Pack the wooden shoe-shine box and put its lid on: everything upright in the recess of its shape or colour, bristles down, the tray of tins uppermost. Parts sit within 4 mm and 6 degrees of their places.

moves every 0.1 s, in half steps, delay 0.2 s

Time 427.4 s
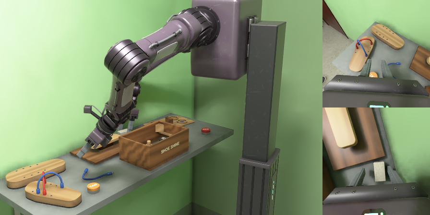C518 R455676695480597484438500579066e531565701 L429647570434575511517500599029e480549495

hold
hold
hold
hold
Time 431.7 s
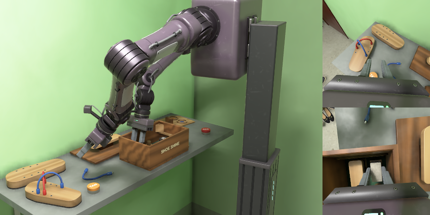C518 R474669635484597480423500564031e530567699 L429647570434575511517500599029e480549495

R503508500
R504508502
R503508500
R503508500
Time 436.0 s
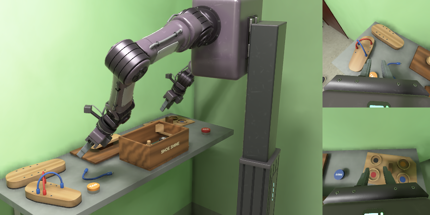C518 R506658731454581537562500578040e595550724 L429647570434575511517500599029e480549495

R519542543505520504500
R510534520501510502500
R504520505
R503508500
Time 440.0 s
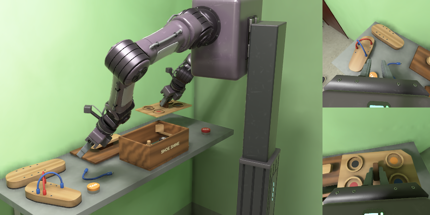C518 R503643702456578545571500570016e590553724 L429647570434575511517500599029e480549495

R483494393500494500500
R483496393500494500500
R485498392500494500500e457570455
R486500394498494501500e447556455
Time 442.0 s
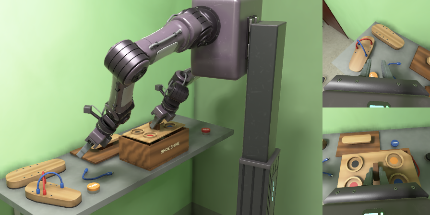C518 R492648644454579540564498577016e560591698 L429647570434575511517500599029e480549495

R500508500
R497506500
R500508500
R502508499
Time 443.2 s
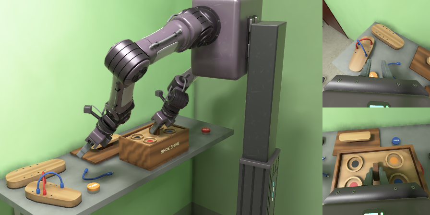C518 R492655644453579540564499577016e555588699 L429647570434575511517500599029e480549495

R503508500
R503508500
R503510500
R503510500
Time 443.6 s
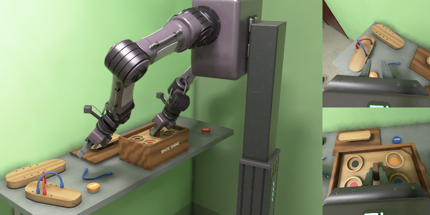C518 R492657644452578540564500577016e552586699 L429647570434575511517500599029e480549495

R503508500
R503508500
R503510500
R503508500
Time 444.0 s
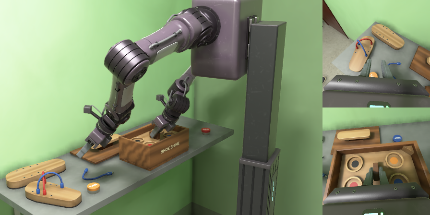C518 R492659644452578540564500577016e551586699 L429647570434575511517500599029e480549495

R503508500
R503508500
R503508500
hold
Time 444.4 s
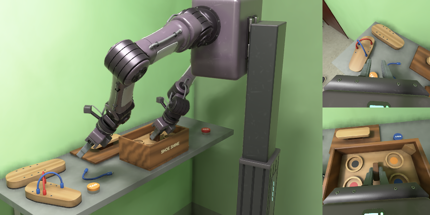C518 R492662644452578540564500577016e549585699 L429647570434575511517500599029e480549495

hold
hold
R503500500500500500512
hold
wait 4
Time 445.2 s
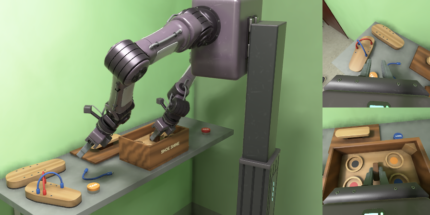C518 R492663644452578540564500577016e548585698 L429647570434575511517500599029e480549495

hold
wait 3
R504500502
hold
hold
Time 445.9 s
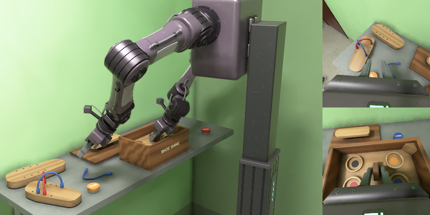C518 R492663644452578540564500577028e548585698 L429647570434575511517500599029e480549495

hold
R502478503
R502456509500496500500
R496442525500486500500
R488436541499476498500
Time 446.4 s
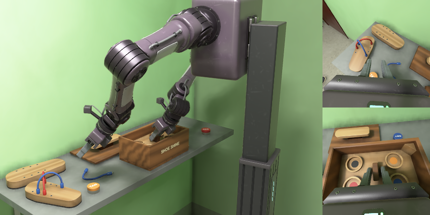C518 R493662644452578540564500577028e550585699 L429647570434575511517500599029e480549495

R481450551499470498500
R482470556499466498514
R481484559499466498500e480378560
R483494558498466497528
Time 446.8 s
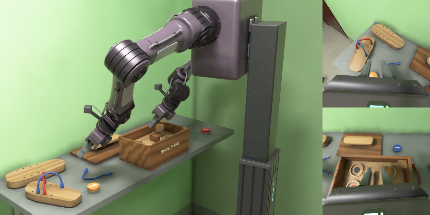C518 R490649652447578531550500586028e555576710 L429647570434575511517500599029e480549495

R486500558499466496500e512408536
R485502561500466497521e543444531
R484504559499464498500e565474527
R486506558499464498500e567490520
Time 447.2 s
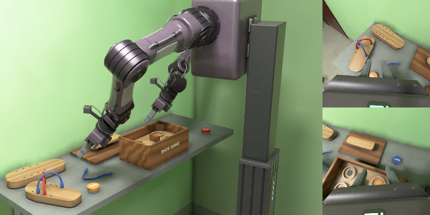C518 R486647665442580516526499597056e553552721 L429647570434575511517500599029e480549495

R486514558499464498500e550498510
R486520558500464497500e529494506
R486528558500466497500
R484538556500466497500
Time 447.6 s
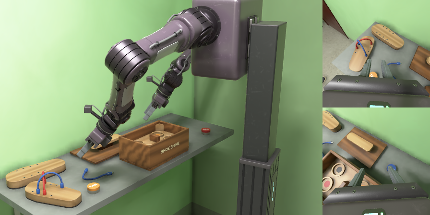C518 R482649678441581499499500600069e567548725 L429646570434575511517500599029e480549495

R487556550500468497500e485524494
R491570542499474498500
R497568527499484498500
R500556513500492500500
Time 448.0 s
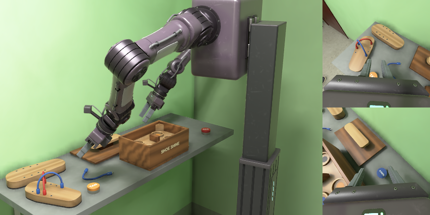C518 R478658691445582485473500596069e567549725 L429647570434575511517500599029e480549495

R501538502
R503520498
R502506499
hold
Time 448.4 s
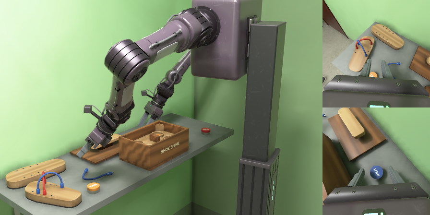C518 R477671694448583480465500594069e562556722 L429647570434575511517500599029e480549495

hold
hold
R503514500502500499500
R503528500502500499465
R503526500
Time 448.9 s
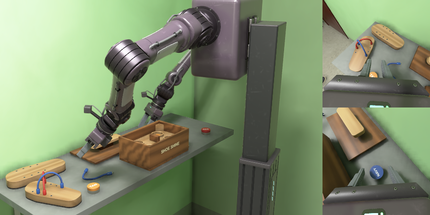C518 R477672694447583480465500594069e561557722 L429647570434575511517500599029e480549495

R500518500
hold
hold
R503498500
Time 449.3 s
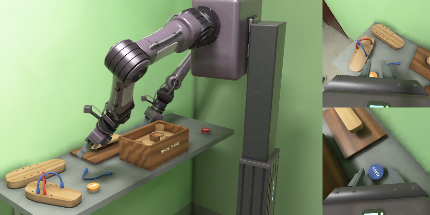C518 R477678695448583481465500594069e559560720 L429647570434575511517500599029e480549495

hold
hold
hold
R502480499
R503456498
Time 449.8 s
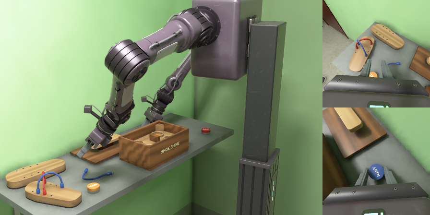C518 R477678695448583481465500594044e559560720 L429647570434575511517500599029e480549495

R505430494500502500500
R510414487500506500500
R519408476500512500500
R528414464500518500500
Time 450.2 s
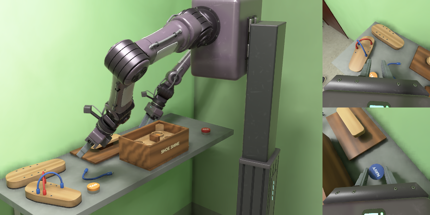C518 R477672694448583481466500594044e563555723 L429647570434575511517500599029e480549495

R536428451500524500500e537472510
R542444439500530500500e526486505
R546464434500534500500e513504500
R549480431500534500500e496514498
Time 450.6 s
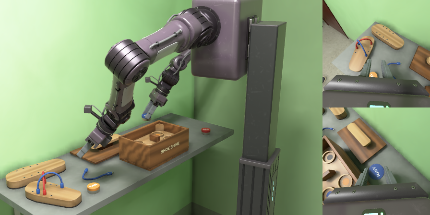C518 R482653688446583487476499597044e573547726 L429647570434575511517500599029e480549495

R549490431500534500500
R550498433500534500500
R550504433500534500500
R552510432501534502500
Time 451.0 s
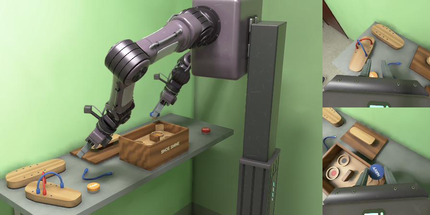C518 R494645671445583503505500600044e574549726 L429647570434575511517500599029e480549495

R551520435501534502500
R548530440500530500500
R533538458500520500500
R521542477500512500500
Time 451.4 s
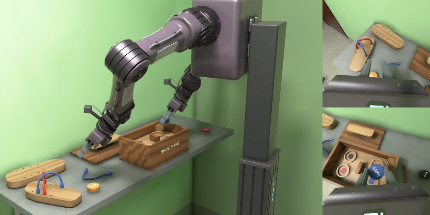C518 R504648656447583518531500595044e564561721 L429647570434575511517500599029e480549495

R511534492500506500500
R506520498
R504508502
hold
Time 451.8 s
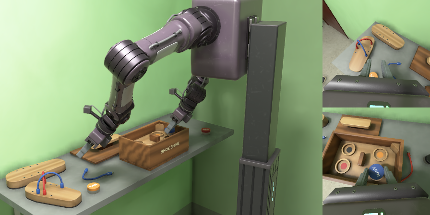C518 R509656650449583524542500591044e553567715 L429647570434575511517500599029e480549495

R503500500
hold
hold
hold
R503500500
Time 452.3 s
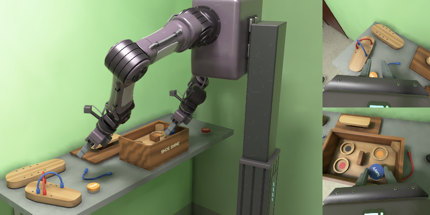C518 R509657650449583523541500591044e552568714 L429647570434575511517500599029e480549495

R502504499
R502508499
R501510502
R503510500
R503510500
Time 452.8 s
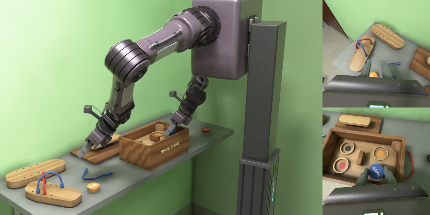C518 R509658650449583523541500591044e552568714 L429647570434575511517500599029e480549495

R503508500
R503508500
R503506500
hold
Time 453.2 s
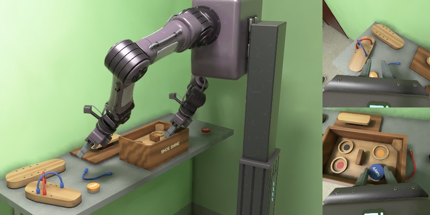C518 R509661650449583523541500591044e550568713 L429647570434575511517500599029e480549495

R503500500
hold
hold
R503500500500500500513
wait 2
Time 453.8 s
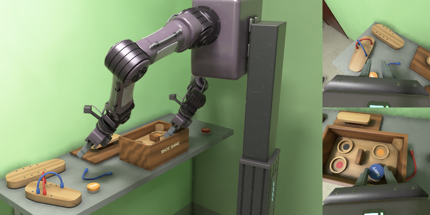C518 R509661650449583523541500591044e550569712 L429647570434575511517500599029e480549495

hold
hold
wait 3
R504478502
R504454509500504503500
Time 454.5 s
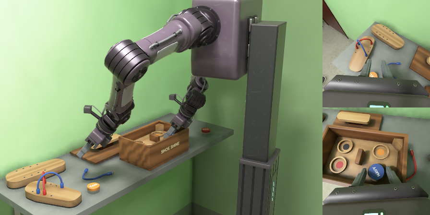C518 R509662649450583523541500591057e550569712 L429647570434575511517500599029e480549495

R511436532500512503500
R517430557501520502512
R524450582502528503500
R528478599502534503500
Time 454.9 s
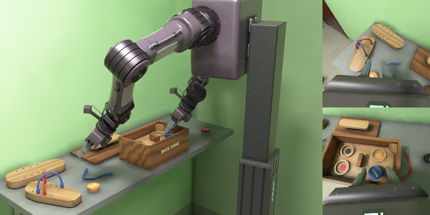C518 R509653652450583525545500589057e556565716 L429647570434575511517500599029e480549495

R527500604502536503500
R529514603502536503500
R532522603505536504500
R532528603505536504500
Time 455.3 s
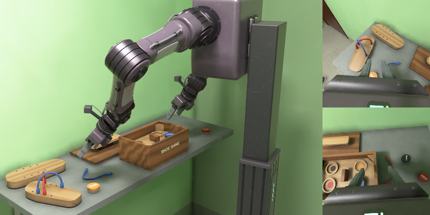C518 R515646673456581538565500576069e573558723 L429647570434575511517500599029e480549495

R529536600504536502500
R531544596504536502500
R530554587504532502500
R523560575501526502500
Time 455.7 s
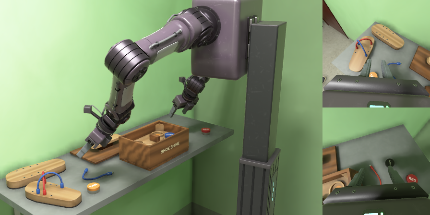C518 R520652693465579550582500558069e585556724 L429647570434575511517500599029e480549495

R518562551501518502500
R510556527501510502500
R504538509500504500500
R503520500
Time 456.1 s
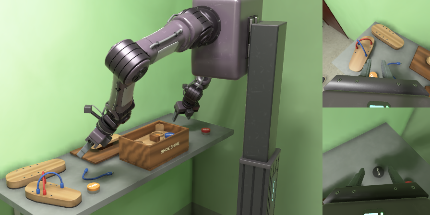C518 R526666712477578558593500537069e589561722 L429647570434575511517500599029e480549495

R502508499
hold
R502500499
hold
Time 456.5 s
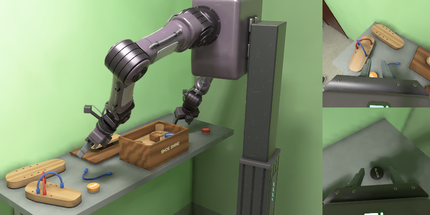C518 R526672714478578559594500535069e587564721 L429647570434575511517500599029e480549495

hold
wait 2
R503500498
hold
hold
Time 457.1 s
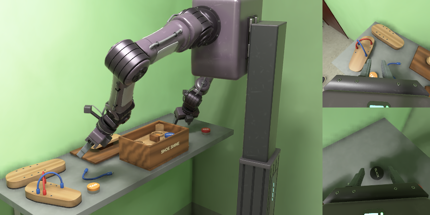C518 R526672713478578559594500535069e587564721 L429647570434575511517500599029e480549495

hold
R502512499501500502500
R502526499501500502465
R502526499
R504518499
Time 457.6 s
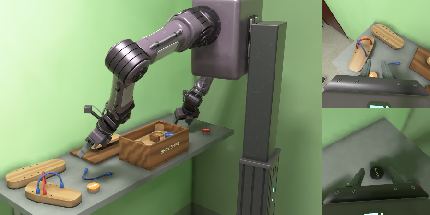C518 R526673713478578559594500535069e586565721 L429647570434575511517500599029e480549495

R504510499
hold
hold
hold
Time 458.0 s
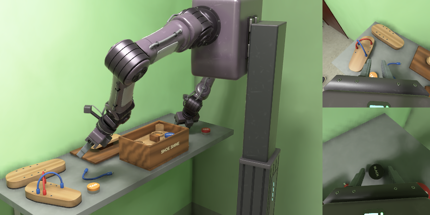C518 R526678713478577559594500535067e584567720 L429647570434575511517500599029e480549495

hold
hold
R500476497
R498450494
R491424484500494500500
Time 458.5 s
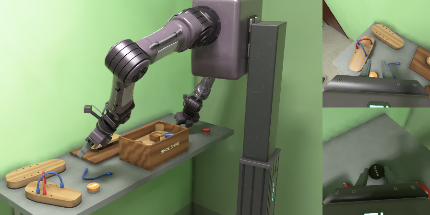C518 R526678713478577559594500535045e584567720 L429647570434575511517500599029e480549495

R480410470500488500500
R466412451500480500500
R456426433502474499500
R447442422503470500500
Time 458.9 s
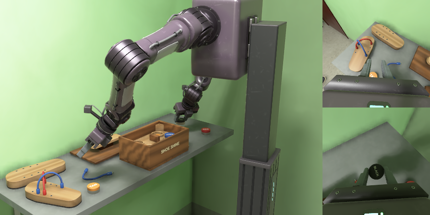C518 R524663710475578558592500539045e589560722 L429647570434575511517500599029e480549495

R441454414501466502500
R439466408500464500500
R440476405500464500500
R440484405498464501500
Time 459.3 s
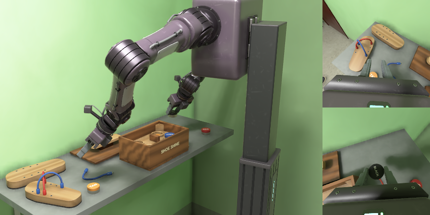C518 R512649693462577551581500559045e583559723 L429647570434575511517500599029e480549495

R440488405498464501500
R440492402500464500500
R439494404500462500500
R439500404498462501500
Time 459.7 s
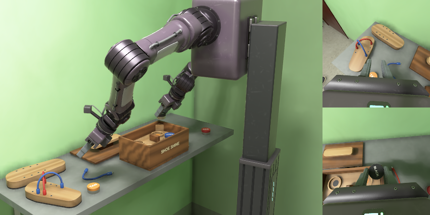C518 R498645672450577539561500579045e570566720 L429647570434575511517500599029e480549495

R441506404498462501500e443530463
R444516407500464500500e442528458
R449528414500468500500
R462540436498474501500
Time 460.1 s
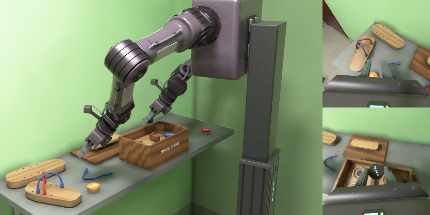C518 R483645650441577523536500593045e557574712 L429647570434575511517500599029e480549495

R480546463498484501500
R492536486
R500522497500498500500
R504510502
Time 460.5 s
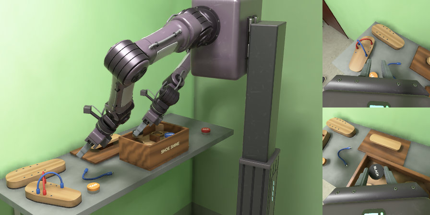C518 R474654635438577512518500598045e544575704 L429647570434575511517500599029e480549495

hold
R503500500
hold
hold
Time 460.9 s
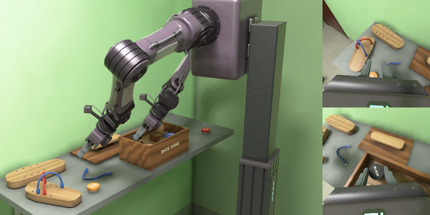C518 R474657635437577511517500599045e542575703 L429647570434575511517500599029e480549495

R506502501
R507506502499500498500
R504508502
R504510502
